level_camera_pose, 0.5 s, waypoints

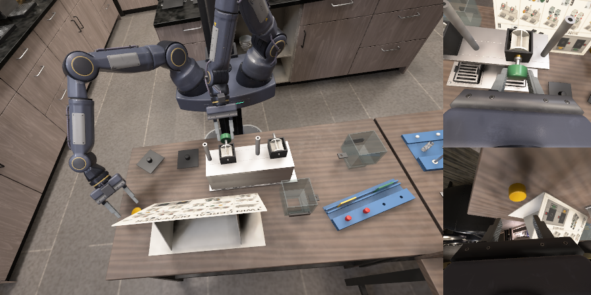R -451 747 264, 48 71 -52, 73 0 68, 66. L -70 667 496, 5 71 -71, -100 0 -7, 41. Base. Camera 832, -11 83 55, 99 13 0
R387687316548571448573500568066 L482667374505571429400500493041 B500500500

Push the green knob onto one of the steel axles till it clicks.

L483667370505571429400500493031
